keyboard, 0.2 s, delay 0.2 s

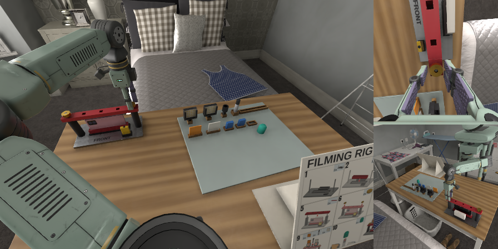R -225 383 500, 0 100 0, -13 0 99, 37. Base. Head -12 46. Camera 531, 0 72 70, 100 0 0

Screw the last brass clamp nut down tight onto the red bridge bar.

> d1 q14 x37
